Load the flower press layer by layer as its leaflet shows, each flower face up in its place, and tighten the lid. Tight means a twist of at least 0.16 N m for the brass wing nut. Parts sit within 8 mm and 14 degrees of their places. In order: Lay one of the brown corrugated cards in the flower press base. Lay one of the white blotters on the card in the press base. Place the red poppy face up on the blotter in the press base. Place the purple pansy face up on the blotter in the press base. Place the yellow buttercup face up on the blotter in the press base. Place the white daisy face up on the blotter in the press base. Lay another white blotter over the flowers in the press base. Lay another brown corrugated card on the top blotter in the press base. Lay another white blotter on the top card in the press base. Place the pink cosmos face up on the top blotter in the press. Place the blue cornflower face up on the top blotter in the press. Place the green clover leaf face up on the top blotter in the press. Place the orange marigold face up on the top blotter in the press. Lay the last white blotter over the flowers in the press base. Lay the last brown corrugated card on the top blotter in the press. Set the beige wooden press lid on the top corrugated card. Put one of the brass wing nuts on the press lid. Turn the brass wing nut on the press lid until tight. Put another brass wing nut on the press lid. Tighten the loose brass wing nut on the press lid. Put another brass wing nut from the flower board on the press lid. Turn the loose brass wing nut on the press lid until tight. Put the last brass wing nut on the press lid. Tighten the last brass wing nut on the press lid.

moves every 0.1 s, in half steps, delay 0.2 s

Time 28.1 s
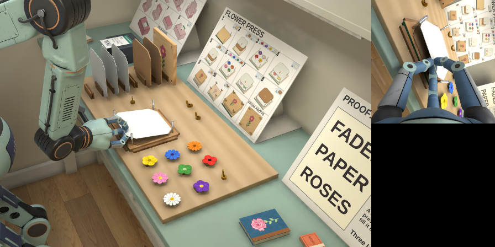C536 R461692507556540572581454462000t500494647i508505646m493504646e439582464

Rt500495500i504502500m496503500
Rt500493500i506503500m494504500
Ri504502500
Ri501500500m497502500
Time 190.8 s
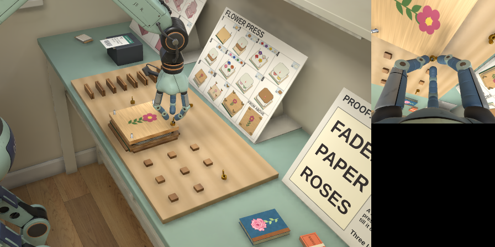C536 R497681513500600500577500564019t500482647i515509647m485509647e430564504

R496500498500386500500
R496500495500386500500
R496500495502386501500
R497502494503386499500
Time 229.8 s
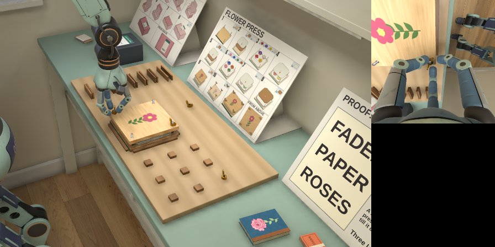C536 R452685524500600500400500509020t500482646i515509647m484509646e411548509

R496500507500604500500
R497500510499612502500
R500500509499616502500m499499501
R501500507500616500500t500501500
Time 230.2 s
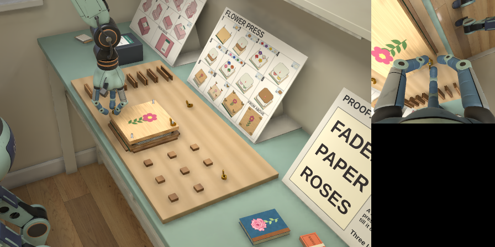C536 R451686525500600501427500568020t500481646i515509647m485510646e411548510

R502500508500616500500m498499501
R504500509499616502500t500502500
R505502507499616502500m498498500
R506502506499616502500m498498500
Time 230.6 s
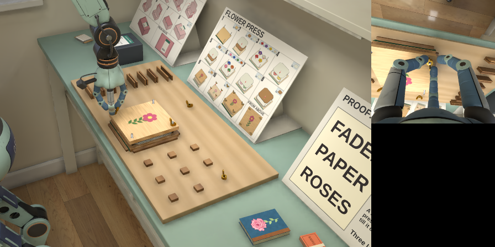C536 R451686527500600501505499600020t500481647i515509647m485510647e411548511

R509500505500616500500m498498500
R510500503500614500500t500502499
R509500500500616500500
R508500498500616500500
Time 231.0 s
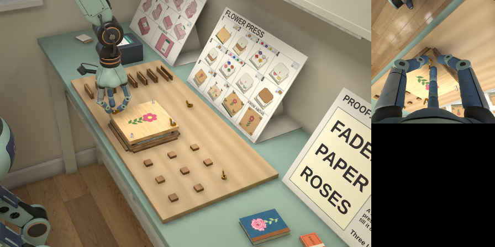C536 R453686528500600500579500561020t500481647i515509647m484509647e412549511

R509500496499614502500
R507500495499616502500
R506500494500616500500
R504500493500616500500t500502499
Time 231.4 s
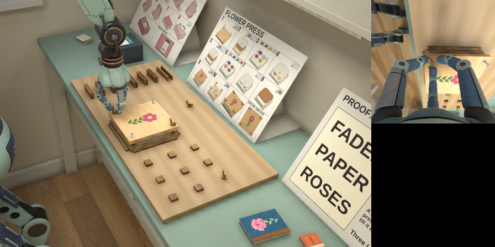C536 R455686528499600500598501479020t500482647i515509647m484509647e413549511

R502500492500616500500
R500500491500614500500
R498500490499614502500
R498500492499616502500
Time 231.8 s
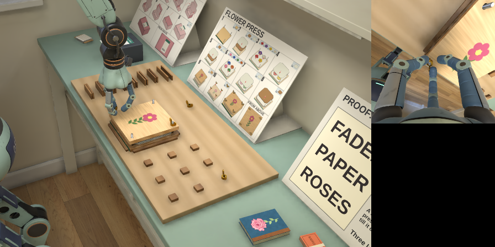C536 R455686526500600501547501412020t500482646i515509647m484509647e413549510

R495500493497616501500m500499500
R494500494498616499500m500498499
R493500496500612500500
R493500496500594500500t500501500m500498499
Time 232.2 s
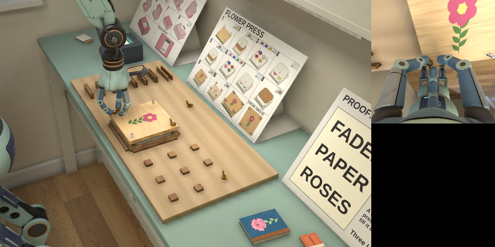C536 R455686524500600500463500407020t500482646i515509647m484509647e412549509

R496500500500568500500
R499496502500512500500m500498500
R504492502500458500500
R506488501500418500500
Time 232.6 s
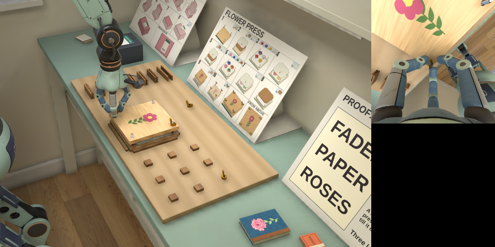C536 R453686524500600501417500444020t500482647i515509647m484510646e412548509

R507486504500396500500t500499500
R506484506500386500500m500501500
R503486506500386500500
R500492504500386500500
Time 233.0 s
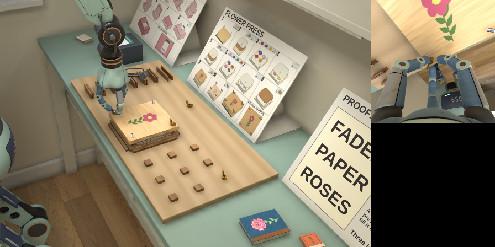C536 R455683524500600500467500405019t500483646i515509647m484507646e410547509

R500498504501384498500
R500500504503384499500
R498500504500386500500
R498500504500384500500
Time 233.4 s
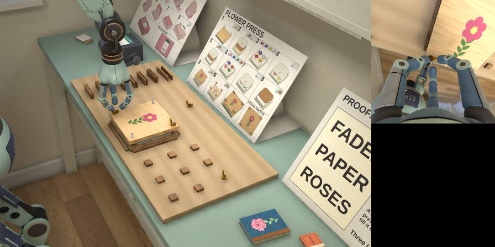C536 R455682525500600500551500414020t500482646i515509647m484509646e410547509

R498500504500386500500
R499500502500386500500
R499500502500384500500
R499500502502384501500
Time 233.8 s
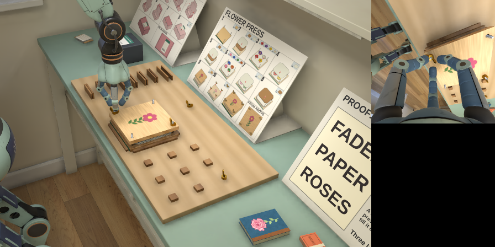C536 R454682526500600500598500482020t500482646i515509647m484509646e409547509

R500500500502386501500
R502500501501386498500
R501500503501386498500
R501500503500386500500
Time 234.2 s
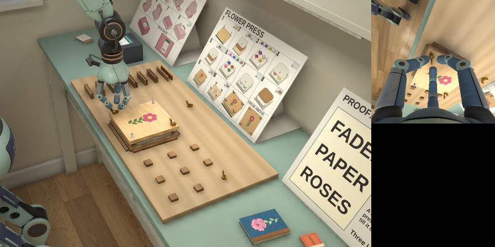C536 R454682526500600500577500563020t500482646i515509647m484509646e410547509

R501500503500386500500
R500500504501384498500
R497500505501386498500
R495500504500386500500
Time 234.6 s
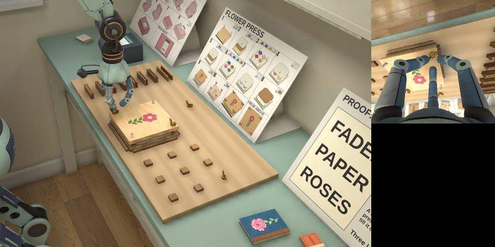C536 R454682527500600500502500600020t500482646i515509647m484509646e410547510

R495500504500386500500
R494506503500386500500
R493510501501390498500
R494514499501406498500
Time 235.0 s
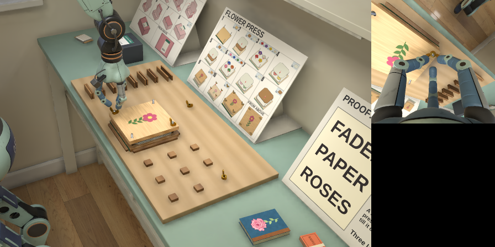C536 R454682528500600500425500567020t500482646i515509647m484509646e409547510

R494518499500428500500
R496512500500460500500
R498504499500486500500
R500500500500498500500
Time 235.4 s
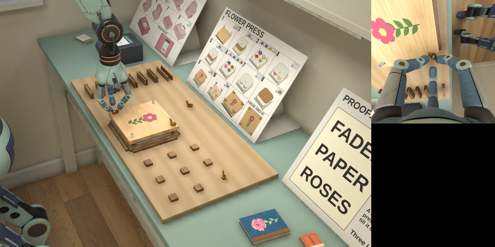C536 R452685528500600500400500510020t500482646i515509647m484509646e411548511

hold
R500500500500506500500
R502502501500528500500
R504506500500556500500
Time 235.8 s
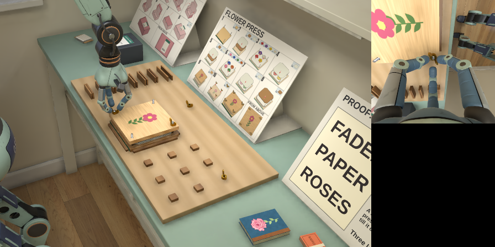C536 R452685528500600500400500508020t500482646i515509647m484509646e411548511

R506504501500584500500
R509502500500604500500
R510500498499612502500
R508500498499614502500
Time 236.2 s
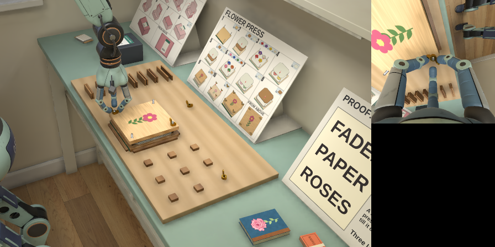C536 R453686528500600500416500554020t500482646i516509647m484509646e412549511

R507500495500614500500
R506500494500612500500i498500499
R504500493499614502500
R502500492499614502500i497501499
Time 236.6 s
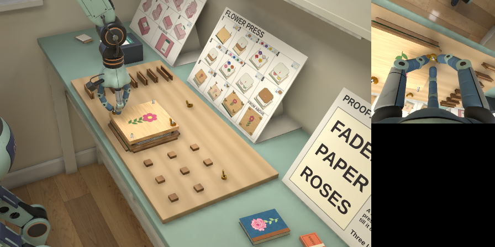C536 R455686527500600500485500599021t500482647i517509647m484509646e413549511

R500500491500614500500
R499500493500612500500
R498500492499612502500
R497500494499614502500
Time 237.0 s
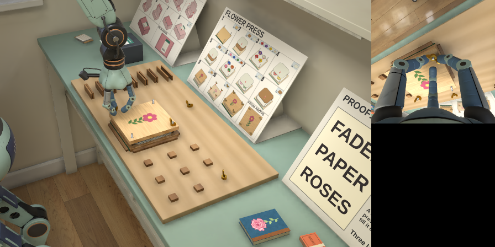C536 R455686526500600501564500577021t500482647i516509647m484509646e413549510

R494500494500614500500t500501500
R494500494498614499500i498500499
R493500496499616502500
R491500500500614500500
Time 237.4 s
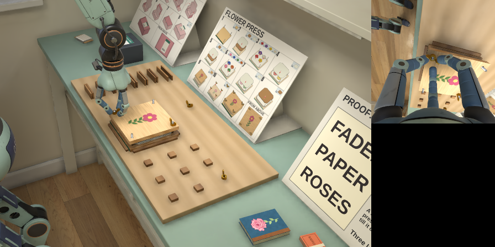C536 R454686524500600500600500502020t500482647i516510647m484509646e412549509

R493500501500614500500
R492500502500614500500i498499500
R494500503499614502500
R494500506499614502500
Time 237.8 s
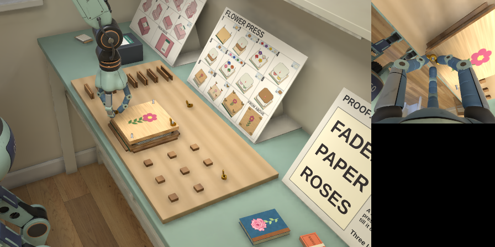C536 R452686524500600500567500426020t500482647i515510646m484509646e412548509

R494502506500614500500
R496500507500614500500i499499500
R498500508499612502500
R500500509499610502500
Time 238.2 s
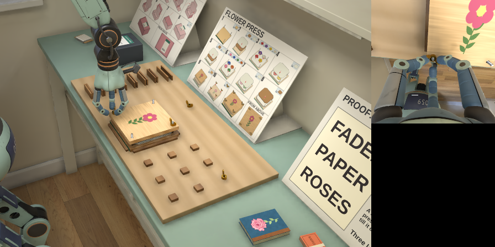C536 R451686525500600501488501401019t500482647i515509647m484509646e411548510

R501500507500594500500i500499499
R502500505500568500500
R500498500500514500500
R500492496500458500500
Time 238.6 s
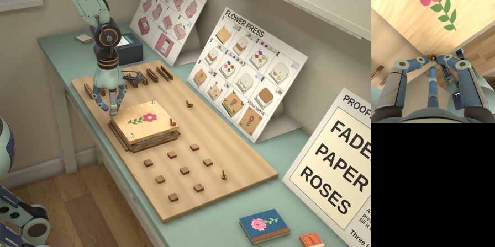C536 R451686527500600501424500435020t500482647i516509647m484509646e411548511

R499488493500418500500
R499486493500394500500
R501486494500388500500i500501500
R505486496501386498500
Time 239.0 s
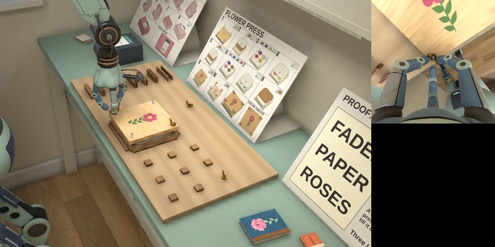C536 R451684526500600500453500412019t500482647i515508646m484509646e410547509

R506492497501386498500
R506498497500386500500
R505500498500386500500
R504500500500386500500
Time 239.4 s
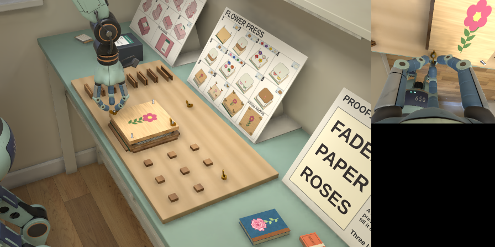C536 R452682525500600500536500407019t500482647i515509646m484509646e409546509

R502500501500386500500
R502500501500386500500
R502500501503384499500
R502500501503386499500
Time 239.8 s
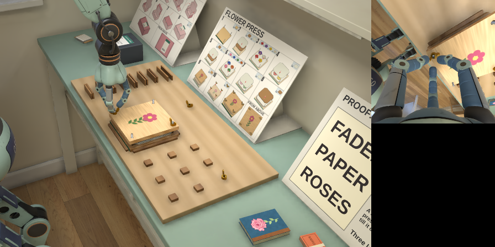C536 R453682525500600500594500466019t500482647i515509646m484509646e409546509

R503500499500386500500
R501500498500386500500
R500500500500386500500
R501500498501384498500
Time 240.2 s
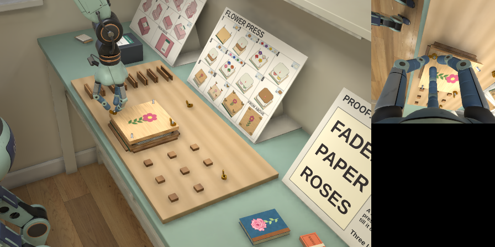C536 R453682525500600500587500549019t500482647i515509646m484509646e409546509

R503500499501386498500
R504500497500386500500
R505500498500386500500
R505500498500386500500
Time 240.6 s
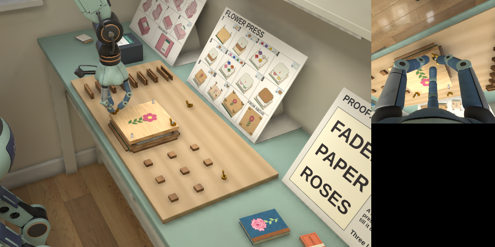C536 R453682525500600500519500598019t500482647i515509646m484509646e409547508

R504500500501384498500
R505500503501386498500
R506504506500386500500
R505510507500388500500
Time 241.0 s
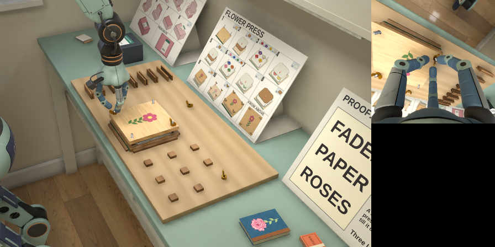C536 R455682524500600500438500578019t500482647i515509646m484509646e410547508

R503516506501404498500
R500518504501428498500
R499512502500460500500
hold
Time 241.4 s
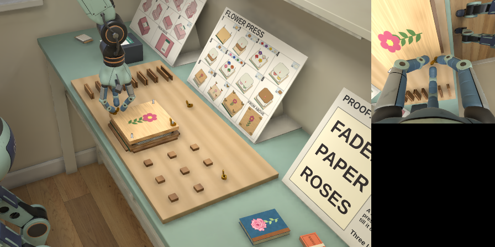C536 R455685526500600500401500514019t500482647i515509646m484509646e412549510

hold
hold
R501502498500528500500
R500506496500560500500
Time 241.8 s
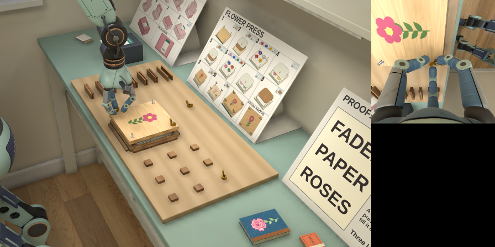C536 R455686526500600500400500502019t500482647i515509646m484509646e413549510

R498504495500586500500
R495502493500604500500
R495500493500612500500
R494500494499614502500i500501501m501499500
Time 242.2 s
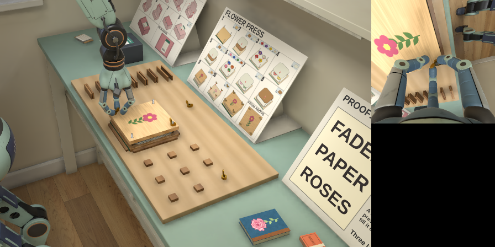C536 R455686525500600500413500550020t500482647i516508646m484510647e413549510

R491500495499614502500
R490500497499616502500
R491500500500616500500i499502501
R492500502500616500500i499503500
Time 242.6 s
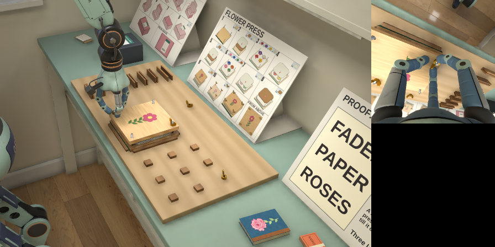C536 R454686524500600500481500598020t500482647i516507647m483510647e412549509

R493500505499614502500m502498499
R493502505499614502500
R494500506500614500500i499504500
R496500507500614500500
